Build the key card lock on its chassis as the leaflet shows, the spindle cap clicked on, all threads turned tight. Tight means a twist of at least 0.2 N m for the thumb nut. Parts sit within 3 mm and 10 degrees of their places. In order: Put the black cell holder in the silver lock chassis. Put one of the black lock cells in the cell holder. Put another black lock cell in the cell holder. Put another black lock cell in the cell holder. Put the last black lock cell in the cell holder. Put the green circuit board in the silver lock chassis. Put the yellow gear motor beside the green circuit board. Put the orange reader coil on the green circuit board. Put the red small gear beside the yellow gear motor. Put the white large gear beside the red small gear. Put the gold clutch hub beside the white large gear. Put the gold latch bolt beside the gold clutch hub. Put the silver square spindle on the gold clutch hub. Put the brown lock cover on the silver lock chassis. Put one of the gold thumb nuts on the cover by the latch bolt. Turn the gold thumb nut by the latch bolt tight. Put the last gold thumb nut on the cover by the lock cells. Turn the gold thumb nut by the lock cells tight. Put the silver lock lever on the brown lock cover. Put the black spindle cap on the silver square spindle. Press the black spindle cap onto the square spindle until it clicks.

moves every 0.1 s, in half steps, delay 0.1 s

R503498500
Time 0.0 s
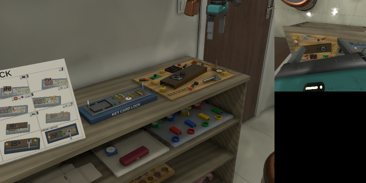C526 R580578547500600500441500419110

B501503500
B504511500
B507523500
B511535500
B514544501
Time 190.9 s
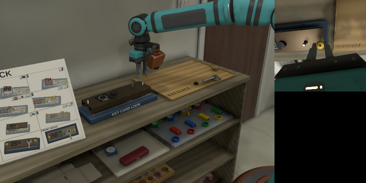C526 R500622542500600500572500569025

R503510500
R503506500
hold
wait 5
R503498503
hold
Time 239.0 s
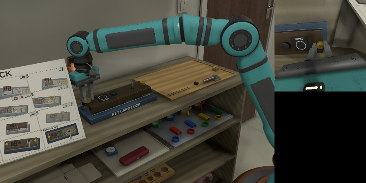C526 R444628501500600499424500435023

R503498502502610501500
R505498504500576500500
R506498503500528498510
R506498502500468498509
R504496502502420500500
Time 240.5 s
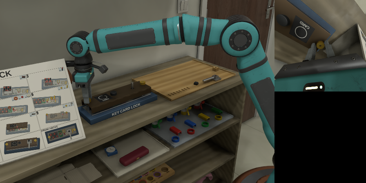C526 R444628502501600500491500400024

R502496502500610500500
R503496501500616500500
R503496501500618500500
R504496502501616502500
R504496501500616500500
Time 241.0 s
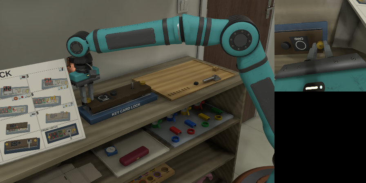C526 R444628501500600500424500435023

R503496502500610500500
R506496502500576500500
R506496503
hold
hold
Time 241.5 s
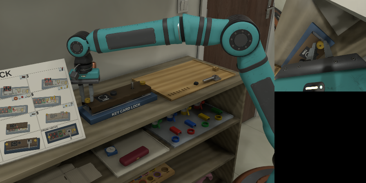C526 R444628501500600500400500500023

R506496502500458498510
R506496502500416500509
R504496502500388500500
R502498500502384500500
R502498501502384501500
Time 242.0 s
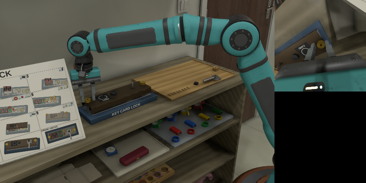C526 R445628502500600499408500460032

R503498499500384500500
R503496500500384500500
R503496501500390500500
R503496501498424501500
R502496501498470500481
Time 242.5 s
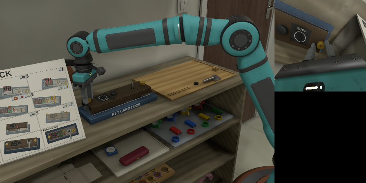C526 R445628502500600501477501403032

R502498500500534500500
R502498500500582500500
R502498500500608500500
R503498501500616500500
R503498501500618500500
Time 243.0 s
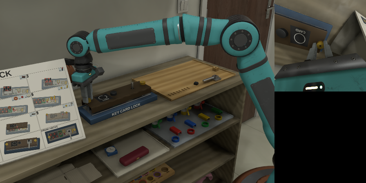C526 R445628501500600500453500412023

R504498502501618502500
R503498503500616500500
R503498502500608500500
R505498504501574498500
R506496503502530498510
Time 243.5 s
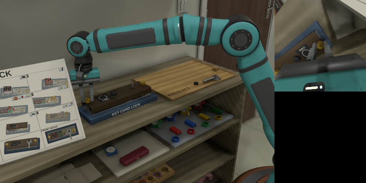C526 R444628501500600499401499485023

R506496502502468498509
R504496502500420500500
R502498500500390500500
R502498500500384500500
R503496499500384500500
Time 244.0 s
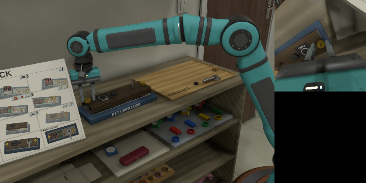C526 R445628502500600500408500460033

R503496499500384500500
R503496500499384501500
R503498501498390501500
R503496501500424500500
R502498501500470500481
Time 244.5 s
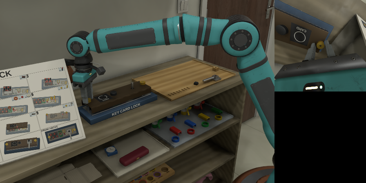C526 R445628502500600500477500403032

R502496500500534500500
R502496500500582502500
R502496502500608502500
R503496501500616500500
R503496501500616500500
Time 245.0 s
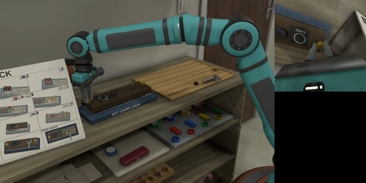C526 R444628501500600500453500412023

R504496502500618500500
R503496503500616500500
R503496502500610500500
R506496502500576500500
R506496503502530498510
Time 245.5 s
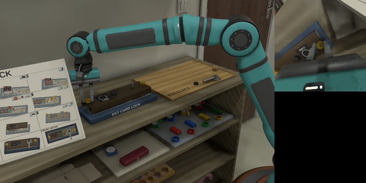C526 R444628501500600499401500485023

R506496502502466498509
R504496502500418500500
R502498500500392500500
R502498500500384500500
R503498499500384500500
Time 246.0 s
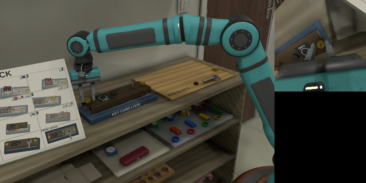C526 R445628502500600500408500460032

R503496499499384502500
R503496500499384501500
R503496501500390500500
R503496501500424500500
R502498501500470500481
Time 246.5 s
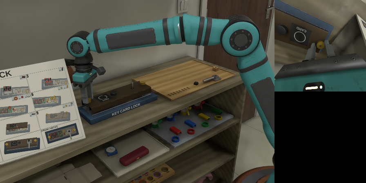C526 R445628502500600500477500403032

R502496502500534500500
R502496500500582500500
R502496500500608500500
R503496501501616502500
R503496501501618502500
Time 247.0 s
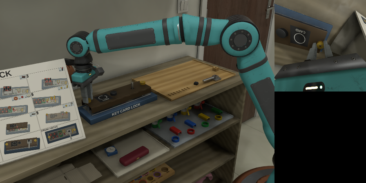C526 R445628501501600500453500412023

R504496502500618500500
R503496503500616500500
R503496502500610500500
R505496504500574500500
R506496503500536500500
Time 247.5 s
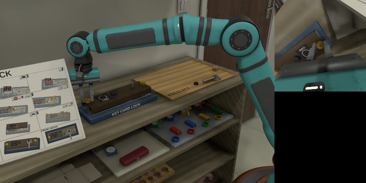C526 R444628501500600500401500485023

hold
hold
hold
R506496504502458498510
R506496504502416500509
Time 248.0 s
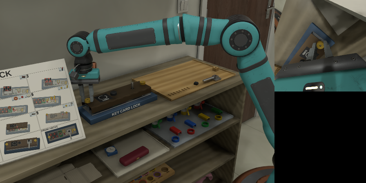C526 R444628501500600499400500501023

R504496502500386500500
R502498498500382500500
R501498498500382500500
R503498499500384500500
R503496500500384500500
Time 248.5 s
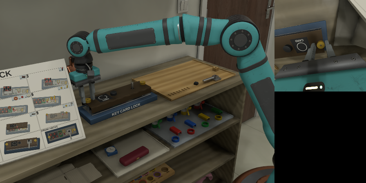C526 R445628502500600500430500429032

R503496501500390500500
R503496501500426500500
R502496501498472500481
R502498502500534502500
R502498502500580502500
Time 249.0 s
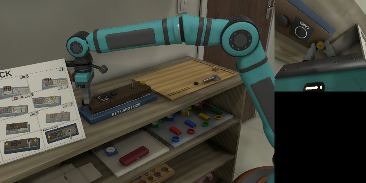C526 R445628502501600500491500400031

R502498502500608500500
R503498501500616500500
R503498501500618500500
R504498502500618500500
R503498503500618500500
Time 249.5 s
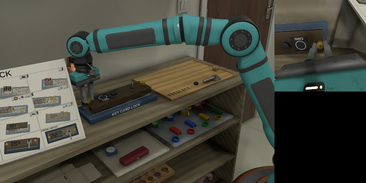C526 R444628501500600500424500435023

R503498502500610500500
R506498502503576499500
R506498503502528498510
R506498502502468500509
R504496502500420500500
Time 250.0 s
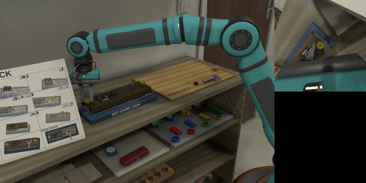C526 R444628501500600500400500499029

R502496500500392500500
R502498500500384500500
R503498499500384500500
R503496499500384500500
R503496500500384500500
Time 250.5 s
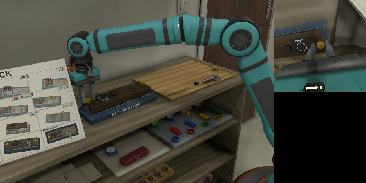C526 R445629502500600500429500429032

R503496501500390500500
R503496501500424500500
R502496501500470500481
R502498502500534500500
R502498500500582502500
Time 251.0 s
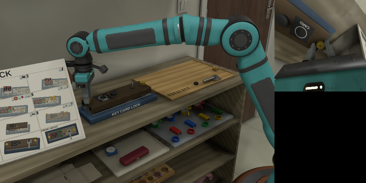C526 R445628502501600500492500400031

R502498500500608502500
R503496501500616500500
R503498501500616500500
R504498502500618500500
R504498501500616500500
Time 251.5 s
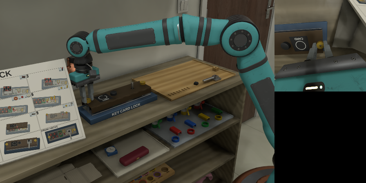C526 R444628501500600500424500435023

R503498502500610500500
R506498502500574500500
R506496503500528500510
R506496502500468500509
R504496502500420500500
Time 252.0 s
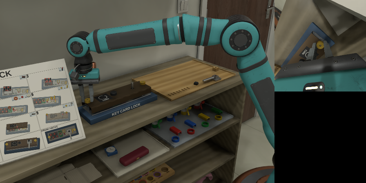C526 R444629501500600500400500499031

R502498500500392500500
R502498500500384500500
R503498499500384500500
R503496499500384500500
R503496500500382500500
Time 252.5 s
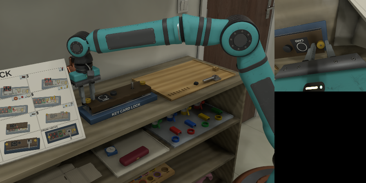C526 R445629502501600500429500429032

R503496501499390503500
R503496501499424503500
R502496501500472500481
R502498500500534500500
R502498500500582500500
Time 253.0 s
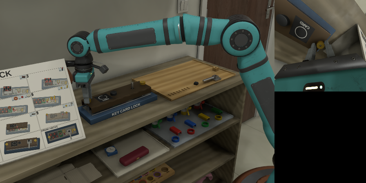C526 R445628502500600500492500400024

R502498500500608500500
R503498501500616500500
R503498501500616500500
R503498503500618500500
R503498503500616500500
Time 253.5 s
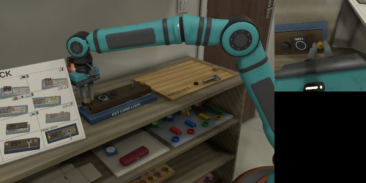C526 R444628501500600500424500435023

R503498502500610500500
R503498503502574501500
R506498503502536500500
hold
hold
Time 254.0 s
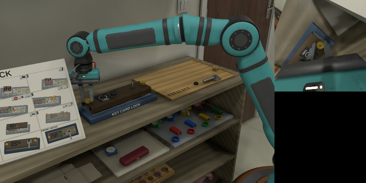C526 R444628501500600500400500500023

hold
R506498504500458498510
R506498504500416498509
R504498504500388500500
R502496500500382500500
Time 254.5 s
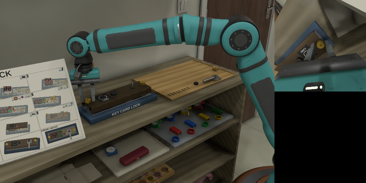C526 R445629502500600499402500478032

R503496499502382501500
R503496499500384500500
R503496500499384501500
R503498501498390501500
R503498501501424502500
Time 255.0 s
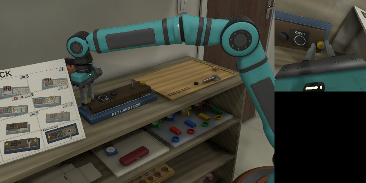C526 R445628502501600500460500408032

R502496500500472500481
R502496500500534500500
R502498500500582500500
R502498502500608500500
R503498501500616500500
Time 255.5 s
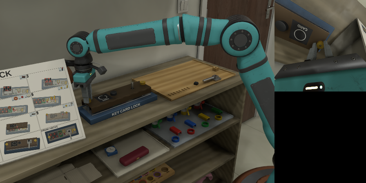C526 R445628502500600500470500405023

R503498501500616500500
R504498502501618502500
R503498503502618501500
R503498502500610500500
R504498501501574498500
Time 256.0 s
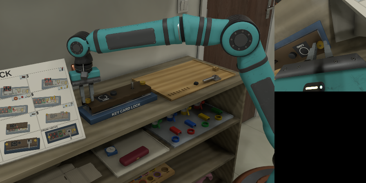C526 R444629501500600500405500468023

R506498503500528498510
R506498502500468500509
R504496502500420500500
R502496500500392500500
R502498500500384500500
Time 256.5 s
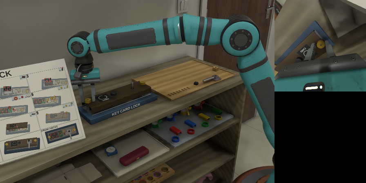C526 R445629502500600499403500478032

R502498501500384500500
R503496499500384500500
R503496500500384500500
R503496501498390501500
R503496501499424503500
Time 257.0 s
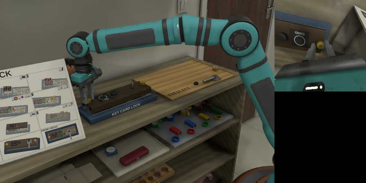C526 R444629502501600500460501408032

R502496501500470502481
R504496500500534500500
R504498500500582500500
R502498500500608500500
R503498501500616500500
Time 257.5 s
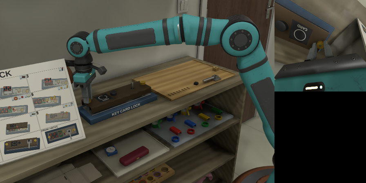C526 R444629502500600500470500405023

R503498501500618500500
R504498502500618500500
R504498501500616500500
R503498502500610500500
R506498502500576500500
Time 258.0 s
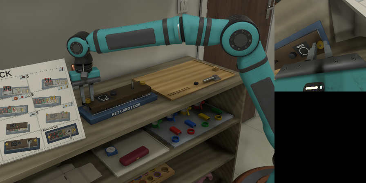C526 R444629501500600500405500467023

R506498503500530500510
R506498502500468498509
R504496502500420500500
R502498500500390500500
R502496500500384500500
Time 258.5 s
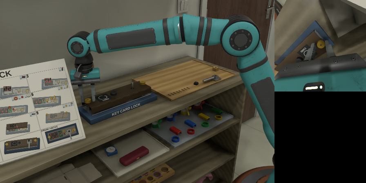C526 R445629502500600500402500478032

R503496499500384500500
R503496499500384500500
R503496500499382501500
R503496501498390501500
R503496501501426502500
